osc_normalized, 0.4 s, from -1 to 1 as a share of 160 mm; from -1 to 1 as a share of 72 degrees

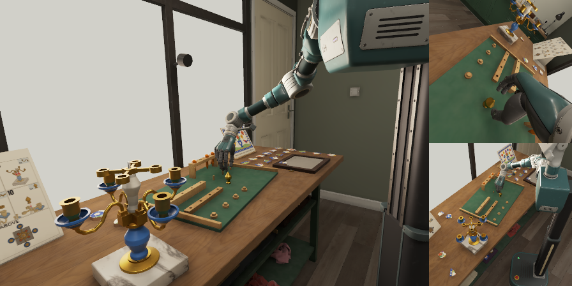R 390 -461 92, 1 0 -100, 35 94 0, 43, tips 15 18 124, 24 76 126, 7 76 125, -10 40 66, -21 39 60. Base. Camera 248 553 399, 19 -96 -19, -98 -18 -4

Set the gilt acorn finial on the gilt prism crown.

[-0.008, 0.009, -0.141, -0.006, 0.003, 0.000, 0.10, 0.000, 0.000, 0.000, 0.000, 0.000, 0.000, 0.000, 0.000, 0.000, 0.000, 0.000, 0.000, 0.000, 0.000, 0.000, 0.000, 0.000, 0.000]
